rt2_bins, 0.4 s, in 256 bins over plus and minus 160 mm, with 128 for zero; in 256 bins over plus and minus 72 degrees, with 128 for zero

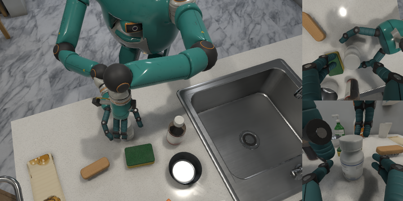R 599 221 40, 63 74 -25, 76 -65 1, 94, tips 0 -56 146, 12 55 147, -12 55 147. L 601 224 104, 1 0 -100, -95 -30 -1, 80, tips 0 49 145, 12 -48 146, -12 -47 146. Camera 905 431 809, -50 -19 -84, -40 92 3

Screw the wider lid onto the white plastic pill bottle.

0 99 94 144 128 128 128 63 128 128 128 128 128 128 128 128 128 110 128 179 122 114 161 93 128 128 128 128 128 128 128 128 128
